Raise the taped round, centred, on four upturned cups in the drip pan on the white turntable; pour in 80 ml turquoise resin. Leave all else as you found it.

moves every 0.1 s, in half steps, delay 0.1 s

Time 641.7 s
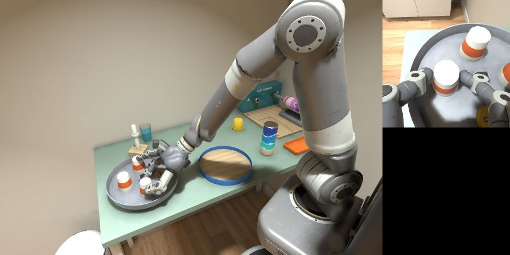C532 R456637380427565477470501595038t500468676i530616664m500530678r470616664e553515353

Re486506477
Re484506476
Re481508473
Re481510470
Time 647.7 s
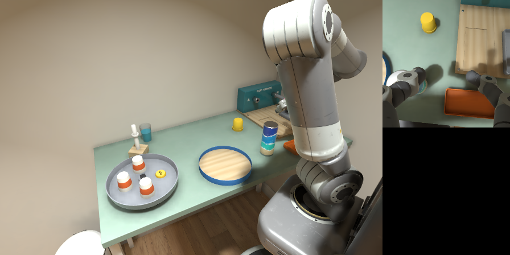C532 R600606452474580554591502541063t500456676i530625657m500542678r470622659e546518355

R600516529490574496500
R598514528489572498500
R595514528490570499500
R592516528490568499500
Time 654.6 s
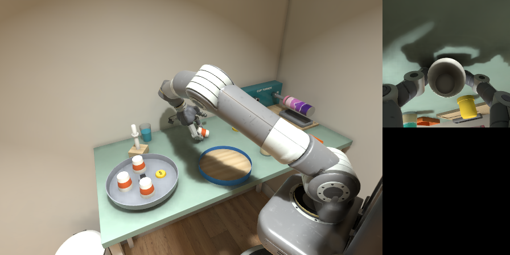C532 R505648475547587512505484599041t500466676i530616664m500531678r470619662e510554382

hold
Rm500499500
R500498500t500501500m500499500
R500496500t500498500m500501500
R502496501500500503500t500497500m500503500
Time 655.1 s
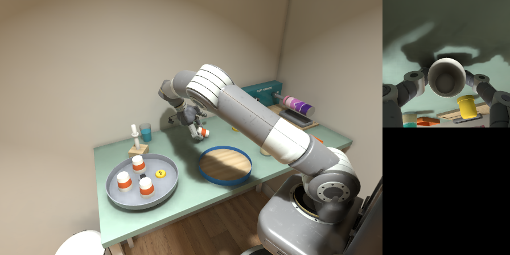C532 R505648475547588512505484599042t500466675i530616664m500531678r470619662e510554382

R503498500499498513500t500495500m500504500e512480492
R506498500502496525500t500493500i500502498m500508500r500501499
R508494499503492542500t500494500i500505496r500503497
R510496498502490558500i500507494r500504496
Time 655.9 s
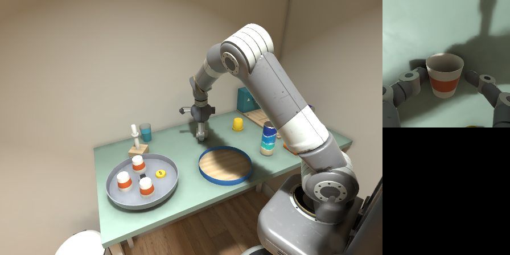C532 R506648475493599516504485599058t500458675i530623658m500540678r470619662e536529383

R508500499503492548500e567478524
R508502499503492548500
R513502501502494547500
R514504502502494547500
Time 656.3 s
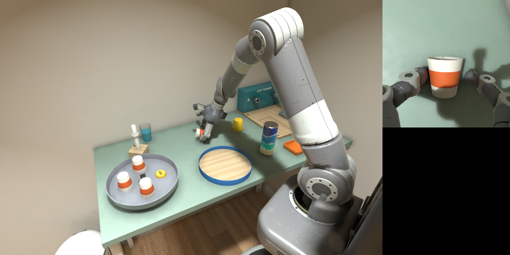C532 R508648475457589516504484599059t500458675i530625657m500540678r470619662e552523389

R510506501502492549500e539516558
R510506501503490554500
R511506502502492552500
R510504504501494544500
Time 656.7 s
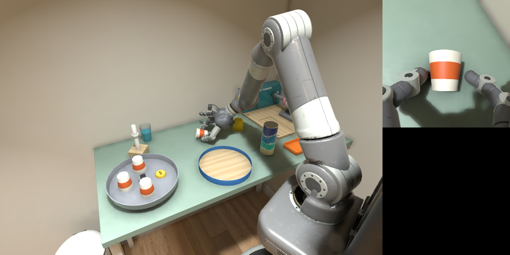C532 R510649474428568514504484599059t500458675i530625657m500540678r470619662e562526401

R506504502501496533500
hold
R502500501500500506500
hold
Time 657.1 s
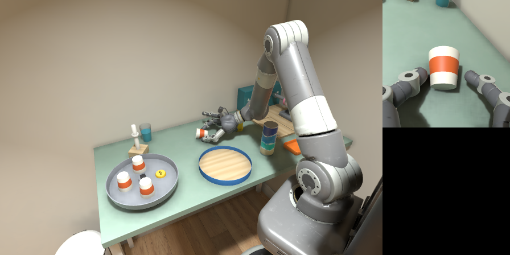C532 R511649475414550512505484599059t500458675i530625657m500540678r470619662e567532411

hold
R501500498t500506500m500493500r500506495
R503500500t500511500m500488500
R503500500t500511500m500488500
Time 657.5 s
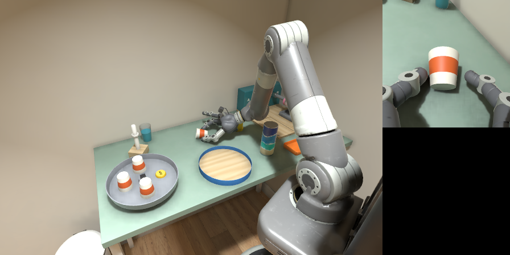C532 R511649475414549513505484599057t500459675i530625657m500539678r470619662e567532412

Rt500501500m500498499r500502498
Rt500501500i500498502m500498499r500499501
R500496500t500502500i500496503m500496499r500497502
R500476500i500496503m500496500r500497503
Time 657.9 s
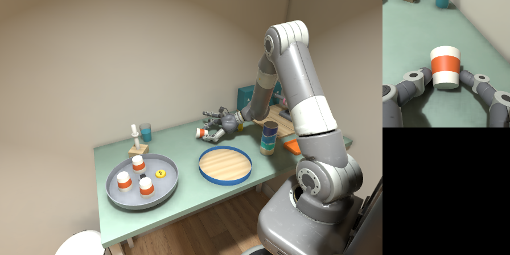C532 R511649475414549513505484599043t500465676i530624657m500531678r470624658e567532412

R500450500i500497502r500497503
R500418497i500495504r500495504
R500394500r500498501
R500380497500500497500
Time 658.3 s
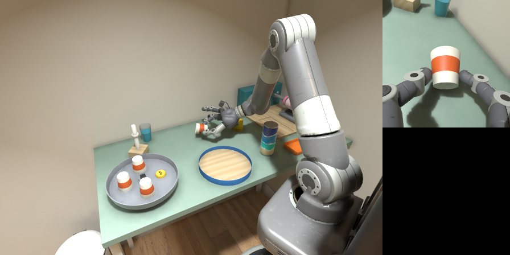C532 R511638475414549513505484599040t500466676i530619661m500530678r470619662e569527405

R498380490498504496500
R495410472496516489500
R490446454494528479500
R488466447494534476500
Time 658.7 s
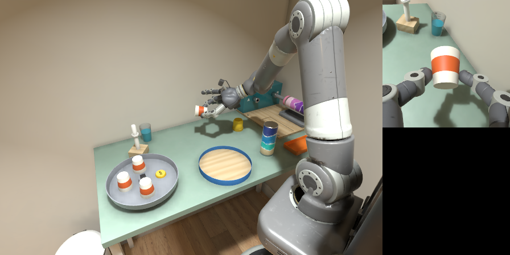C532 R511614472417553517510485598040t500466676i530616664m500530678r470614666e574516384

R491482455494530479500
R495494466493524483500
R493502472492520485500
R491504468492520485500
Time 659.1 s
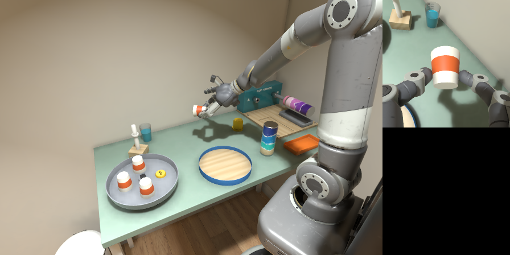C532 R510610463432566531530487594040t500467676i530616664m500529678r470614666e582510362

R494502468493522486500
R492502469493520486500
R493502472492518488500
R491502474492520488500
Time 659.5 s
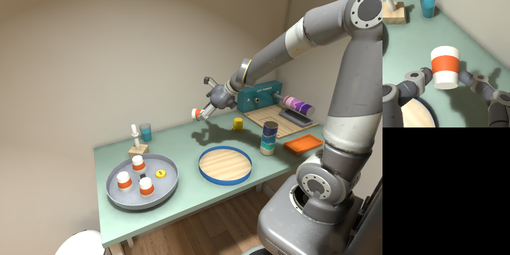C532 R508611456444574537543487589039t500467676i530616664m500529678r470614666e586510355

R494502473491520489500
R494502473491518489500
R493504475489518488500
R491504474489522488500
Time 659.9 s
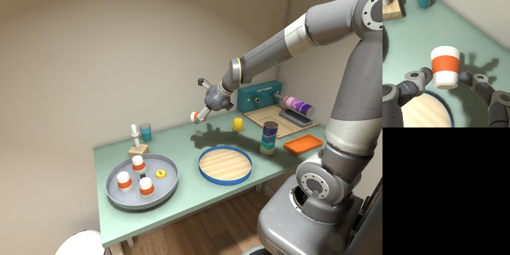C532 R507611450456581539554489583039t500467676i530616664m500529678r470614666e587510351

R488504465486526485500
R485504460483530483500
R485504460482532484500
R479506455476538482500
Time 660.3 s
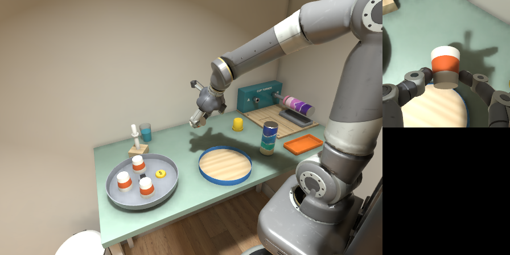C532 R505612442473589538568490572039t500467676i530616664m500529678r470614666e584510350

R469508444468548479500
R456512440462556480500
R451512441456558483500
R448512444452558487500
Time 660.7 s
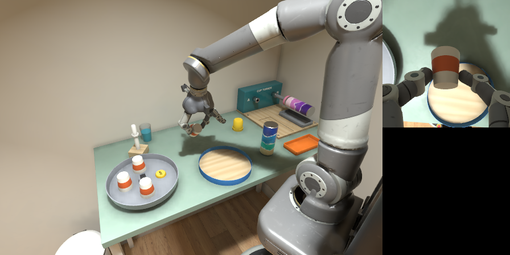C532 R499614431497597522588492546039t500467676i530616664m500529678r470614666e576511361

R443514447451558492500
R436516452452556497500
R433516455452556503500
R432516456452558509500
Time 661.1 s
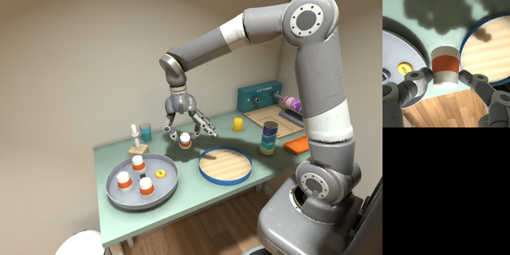C532 R487617418506599487600495506039t500467676i530616664m500529678r470614666e563516379

R431516458453558514500e486524552
R431518458454556519500
R435526459458554524500
R448536468467542522500
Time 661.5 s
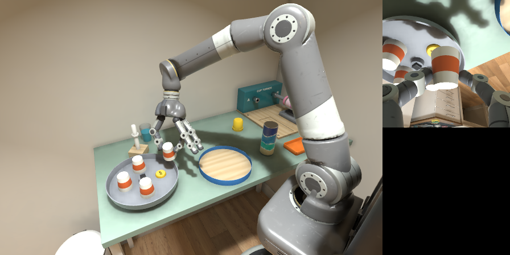C532 R471620408486589456593498464039t500467676i530616664m500529678r470614666e559521389

R472544483482524514500
R488538495493510508500
R497520500
hold
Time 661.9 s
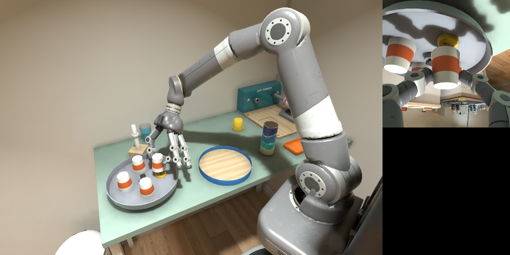C532 R464628403467579448584499446039t500467676i530616664m500529678r470614666e558523393

hold
hold
hold
R500514497
R500530497500500497500
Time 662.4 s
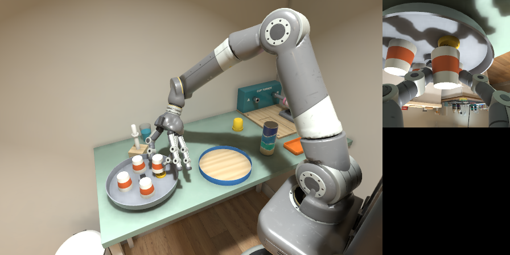C532 R464629403467579448584500446039t500467676i530616664m500529678r470614666e558524393

R500534497
R500530500
R503516500
R502506501t500502500m500497499
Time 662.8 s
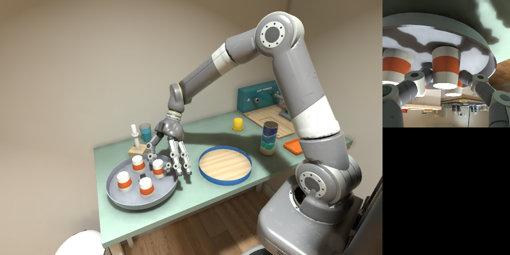C532 R464635403468579448584499446039t500467676i530616664m500529678r470614666e556526396

hold
hold
Rr500505496
R498498499t500501500m500499500r500502499
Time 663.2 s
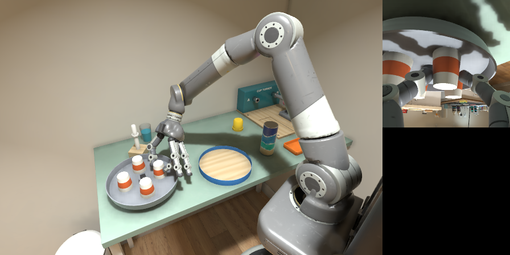C532 R464636403468579448584499446038t500467676i530616664m500529678r470614666e556526396

Rt500499500m500501500r500501500
R500494500t500497500m500503500
R500480500t500496500m500504500r500499501
R500464500t500495500m500505500
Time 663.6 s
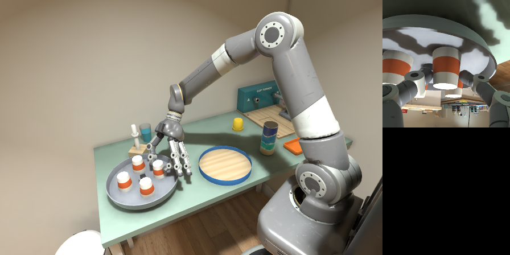C532 R464635403468579448584499446042t500466676i530616664m500531678r470614666e556525396

R501456498t500489500i500504497m500511500r500505496
R500460500t500491500i500507495m500510500r500508493
R500476500i500507494
R500492500500500500500i500505496r500506494
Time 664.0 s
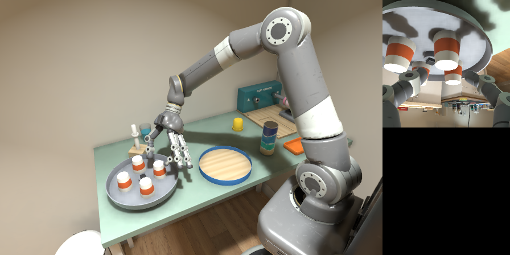C532 R464626403467579448584499446060t500457676i530621660m500541678r470619662e558523392

Ri500503497r500505496
Ri500505496
Rt500499500m500501500
Rt500488502i500502498m500512502r500499501
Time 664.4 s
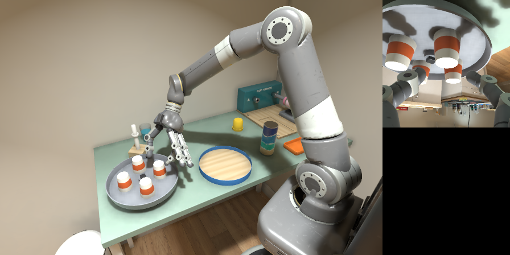C532 R464626403467579448584499446064t500455676i530623658m500542678r470625657e558523392

Rt500463500i500498501m500537500r500498501
Rt500439489i500498501m500549495r500495503
Rt500438479i500498500m500558483r500499499
Rt500457480i500497501m500538484r500497500
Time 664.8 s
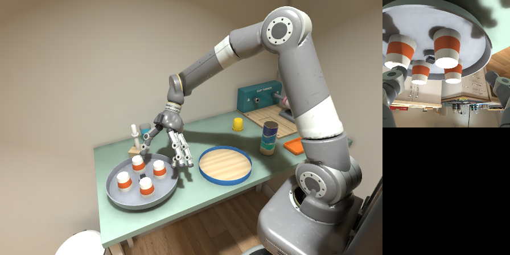C532 R464626403467579448584499446145t500414675i530622659m500583677r470621660e558523392

Rt500477485i500497501m500527485r500498500
Rt500489493
Rm500507496
hold
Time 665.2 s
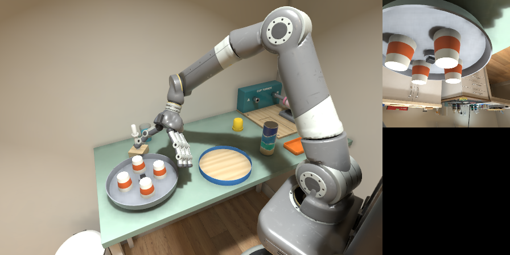C532 R464626403467579448584499446152t500383659i530618660m500617661r470617661e558523392

Rt500498497
hold
R504500501t500509508i500495503m500495503r500495503
R522500506505494497500t500512510i500487509m500487509r500487509
